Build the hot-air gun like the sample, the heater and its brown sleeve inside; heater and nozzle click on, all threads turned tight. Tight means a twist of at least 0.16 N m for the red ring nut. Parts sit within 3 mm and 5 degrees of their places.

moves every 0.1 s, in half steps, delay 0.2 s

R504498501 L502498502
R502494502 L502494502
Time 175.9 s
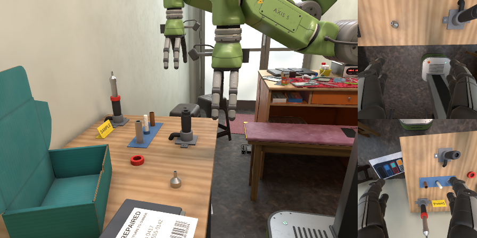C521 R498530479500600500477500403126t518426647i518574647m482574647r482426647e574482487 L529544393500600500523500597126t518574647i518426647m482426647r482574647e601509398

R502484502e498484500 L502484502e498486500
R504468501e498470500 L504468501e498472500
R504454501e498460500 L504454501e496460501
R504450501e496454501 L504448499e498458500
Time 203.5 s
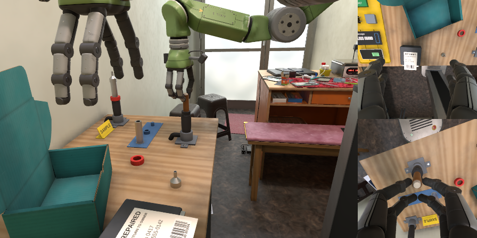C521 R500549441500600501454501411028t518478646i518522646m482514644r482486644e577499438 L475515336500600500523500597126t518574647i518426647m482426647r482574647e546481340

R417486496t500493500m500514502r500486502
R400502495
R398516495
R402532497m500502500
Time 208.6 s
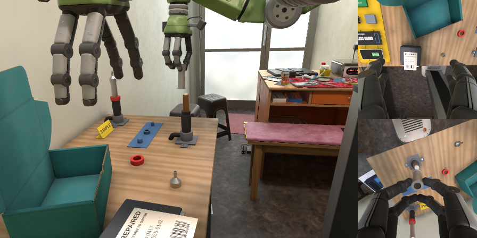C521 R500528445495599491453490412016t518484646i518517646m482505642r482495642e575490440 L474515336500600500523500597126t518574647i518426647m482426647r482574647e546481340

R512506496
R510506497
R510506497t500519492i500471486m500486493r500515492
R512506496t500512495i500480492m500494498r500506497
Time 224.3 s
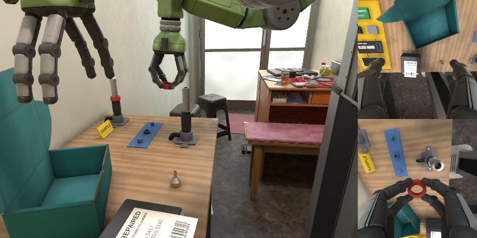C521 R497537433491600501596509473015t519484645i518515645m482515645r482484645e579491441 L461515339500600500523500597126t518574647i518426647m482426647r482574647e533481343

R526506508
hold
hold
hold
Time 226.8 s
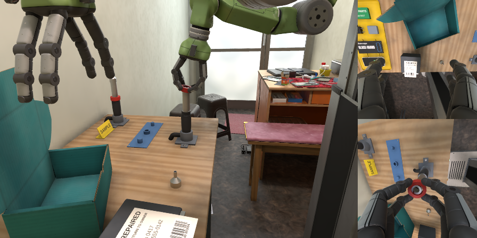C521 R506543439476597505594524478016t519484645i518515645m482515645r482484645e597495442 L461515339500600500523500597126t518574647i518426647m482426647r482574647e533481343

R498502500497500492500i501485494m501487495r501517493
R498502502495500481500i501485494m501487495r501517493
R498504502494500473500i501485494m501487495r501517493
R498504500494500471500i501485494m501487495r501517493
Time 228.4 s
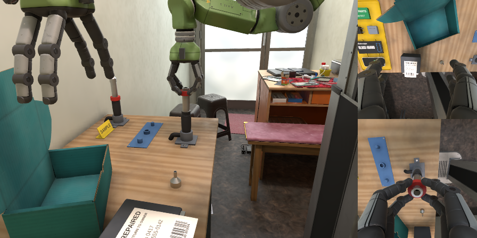C521 R506546439499600500597501477016t519484645i518515645m482515645r482484645e583493441 L461515339500600500523500597126t518574647i518426647m482426647r482574647e533481343

Ri501485494m501487495r501517493
Ri501485494m501487495r501517493
R502504500i501485494m501487495r501517493
R502522500i501485494m501487495r501517493
R502542500i501485494m501487495r501517493
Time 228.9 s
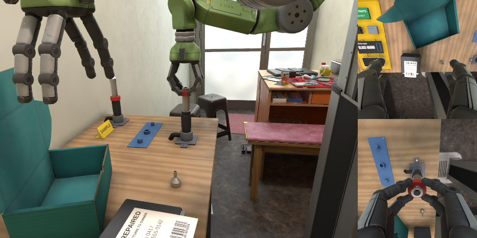C521 R505547439499600500597501477016t519484645i518515645m482515645r482484645e582494441 L461515339500600500523500597126t518574647i518426647m482426647r482574647e533481343

R502554500i501485494m501487495r501517493
R502552500i501485494m501487495r501517493
R502536500i501485494m501487495r501517493
R502522500i501485494m501487495r501517493
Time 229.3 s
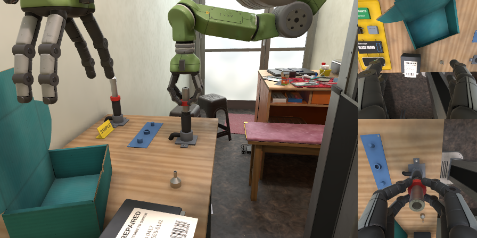C521 R505557439500600500597500477016t519484645i518515645m482515645r482484645e583498441 L461515339500600500523500597126t518574647i518426647m482426647r482574647e533481343

R504512499i501485494m501487495r501517493
R504506499i501485494m501487495r501517493
R502502500i501485494m501487495r501517493
Ri501485494m501487495r501517493
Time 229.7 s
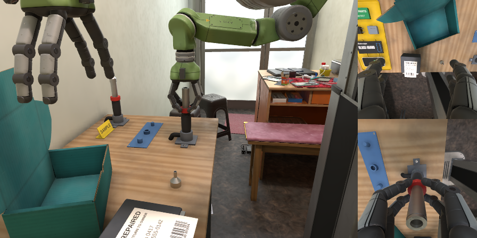C521 R505561439499600500597501477016t519484645i518515645m482515645r482484645e583499441 L461515339500600500523500597126t518574647i518426647m482426647r482574647e533481343

Ri501485494m501487495r501517493
Ri501485494m501487495r501517493
R502502500500502500500i501485494m501487495r501517493
R502502500500514500500i501485494m501487495r501517493
R502502502500528500500i501485494m501487495r501517493
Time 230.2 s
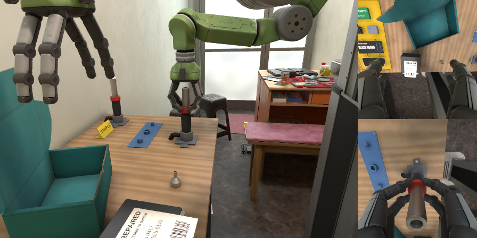C521 R505561439499600500597501477016t519484645i518515645m482515645r482484645e583499441 L461515339500600500523500597126t518574647i518426647m482426647r482574647e533481344

R500502502500548498500i501485494m501487495r501517493
R500502502500568498500i501485494m501487495r501517493
R502502502500584500500i501484494m501487495r501517493
R502502502500594500500i501484493m501486494r501516493
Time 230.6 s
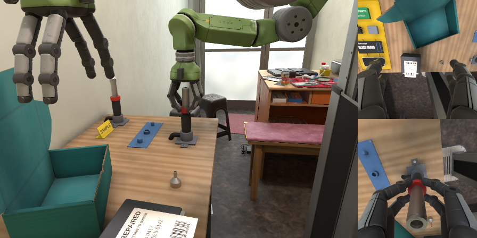C521 R505561439500600500588500452016t518484645i518515645m482515645r482484645e582500441 L461515339500600500523500597126t518574647i518426647m482426647r482574647e533481343

R502502502500598500500i501485493m501486494r501517493
R502502502500600500500i501485493m501486494r501517493
R502502502500600500500i501485494m501486495r501516493
R502502502500600500500i501485494m501486495r501516493
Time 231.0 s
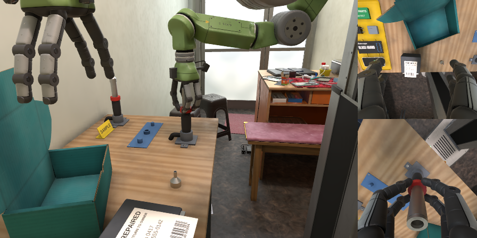C521 R505561439500600500537500407015t518484645i518515645m482515645r482484645e582503441 L461515339500600500523500597126t518574647i518426647m482426647r482574647e533481343

R502502502500598500500i501485494m501486495r501516493
R502502502500600500500i501485494m501486495r501516493e498506500
R502502502500600500500i501485494m501486494r501516493
R502502502500600500500i501485494m501486494r501516493
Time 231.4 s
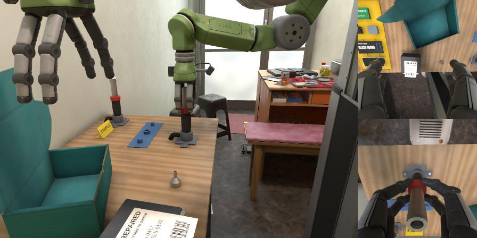C521 R505561439500600500456500410016t518484645i518515645m482515645r482484645e582505441 L461515339500600500523500597126t518574647i518426647m482426647r482574647e533481343

R502502502500600500500i501485494m501486494r501516493
R502502502500600500500i501485494m501486495r501516493
R502502502500600500500i501485494m501486495r501516493
R502502502500600500500i501485494m501487495r501516493
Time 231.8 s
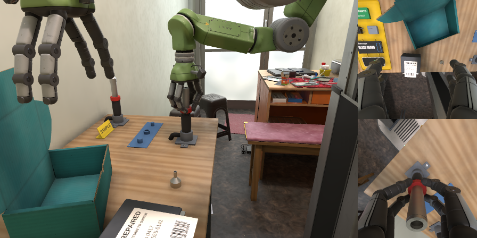C521 R505561439500600501411500455016t518484645i518515645m482515645r482484645e582508441 L461515339500600500523500597126t518574647i518426647m482426647r482574647e533481343

R502502502500598500500i501485494m501486494r501516493
R504502501500594500500i501485494m501486494r501516493
R502502500500572500500i501485494m501486494r501516493
R502502500500548500500i501485494m501486495r501516493
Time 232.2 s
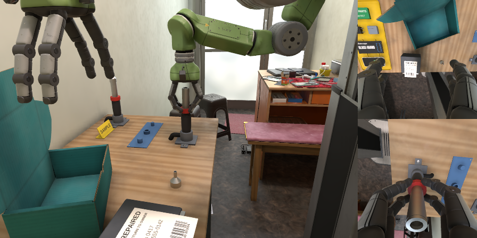C521 R505561439500600500403500525016t518484645i518515645m482515645r482484645e581510441 L461515339500600500523500597126t518574647i518426647m482426647r482574647e533481344

R504500499498536500500i501485494m501487495r501516493
R502500500498534500500i501485494m501487495r501516493
R502502500500534500500i501485494m501486495r501516494
R502502500500530500500i501485494m501486495r501516494e496524501 Le500498500
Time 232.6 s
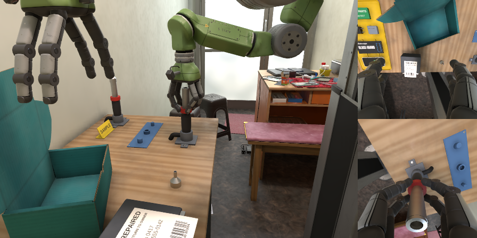C521 R505561439500600500419500558016t518484645i518515645m482515645r482484645e581511441 L461515339500600500523500597126t518574647i518426647m482426647r482574647e533481344

R502502500500520500500i501485494m501486495r501516494
Ri501485494m501486494r501516493 L502500500
Ri501485494m501486494r501516493
Ri501485494m501486494r501516493
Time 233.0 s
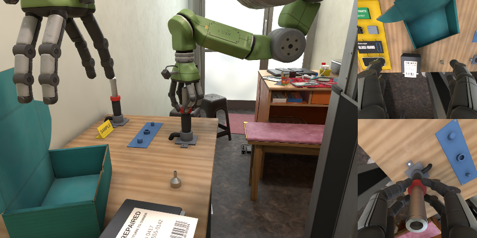C521 R505561439500600500430500572015t518484645i518515645m482515645r482484645e580514441 L461515339500600500523500597126t518574647i518426647m482426647r482574647e533481343

R502492500i501485494m501486495r501516494
Ri501485494m501486495r501516494
Ri501484494m501487495r501516494
Ri501485494m501487495r501517493
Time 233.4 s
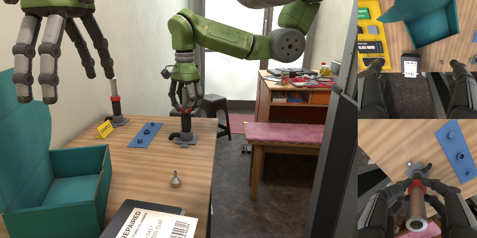C521 R505561440500600500431500572016t518484645i518515645m482515645r482484645e580514441 L461516339500600500523500597126t518574647i518426647m482426647r482574647e533481343

R502496500i501486494m501488495r501515493
R502498500500498500500t500503499i501494498m501495498r501507498
R502502500500496500500t500499500i500500499m500501500r500499500
R502504500500494500500t500499500i500501500
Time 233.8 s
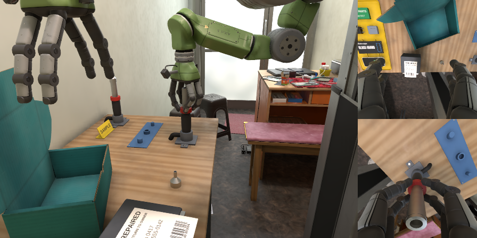C521 R505561440500600500430500572016t519484645i518516645m482515645r482484645e580514441 L461515339500600500523500597126t518574647i518426647m482426647r482574647e533481343

R502504500500492500500t500498500i500501500m500501500r500499500
R502504500500486500500t500498500i500502500m500502500r500498500
R502504500500474500500t500496500i500504500m500504500r500496500
R502504500500448500500t500492501i500509501m500510501r500492501
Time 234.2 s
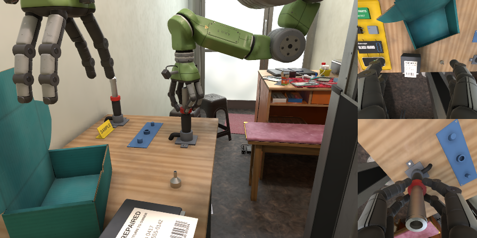C521 R505561440500600500426500567020t519481645i518518645m482517645r482481646e580514441 L461515339500600500523500597126t518574647i518426647m482426647r482574647e533481343

R502502500500420500500t500490501i500509501m500512501
R502498500500402500500t500495501i500506501m500509501
R504498499500394500500m500503500
R504500499500392500500
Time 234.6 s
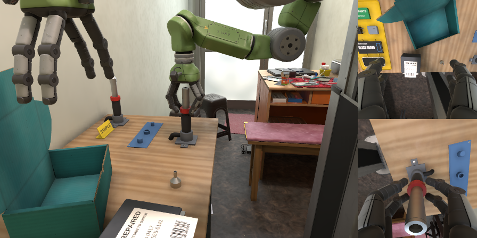C521 R505562439501600500402501519038t519472646i518526646m482527646r482474646e581513441 L461516339500600500523500597126t518574647i518426647m482426647r482574647e533481343

R502500500500390500500m500499500
R500498502500390500500e504486499
R500498502500392500500
R502500500500392500500
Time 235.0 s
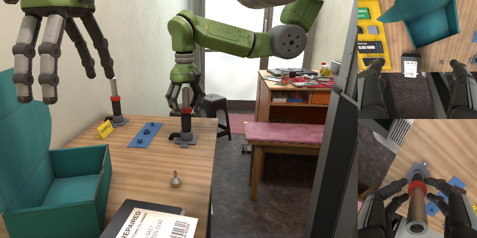C521 R505561439500600501420501440038t519473646i518527647m482527646r482473646e581511441 L461515339500600500523500597126t518574647i518426647m482426647r482574647e533480343

R504500499500390500500
R502500500500390500500
R502500500500392500500
R502498500500392500500
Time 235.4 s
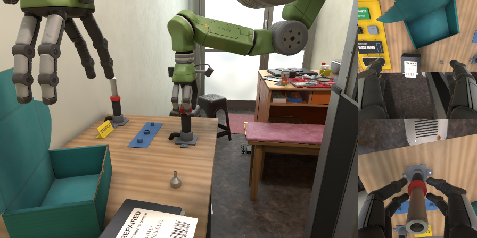C521 R505562439500600501488501401038t519473646i518527647m482527646r482473646e582508441 L461515339500600500523500597126t518574647i518426647m482426647r482574647e533480343

R502498502500390502500
R502500502498392500500
R502500500500392500500
R502498500500390500500
